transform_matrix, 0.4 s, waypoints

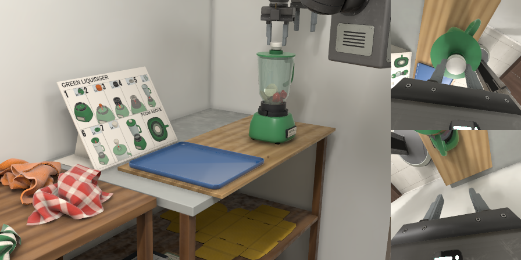R 640 -199 405, 0 0 -100, 97 26 0, 61. L 568 -8 367, 0 0 -100, -81 -58 0, 43. Camera -840 1143 534, 83 -49 -26, -50 -86 1
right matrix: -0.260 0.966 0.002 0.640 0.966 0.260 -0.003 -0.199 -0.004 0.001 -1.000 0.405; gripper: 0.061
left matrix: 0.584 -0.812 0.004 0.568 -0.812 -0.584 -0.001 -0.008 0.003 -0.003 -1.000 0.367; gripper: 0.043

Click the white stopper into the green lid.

left matrix: 0.585 -0.811 -0.003 0.568 -0.811 -0.585 0.002 -0.008 -0.003 0.001 -1.000 0.349; gripper: 0.031
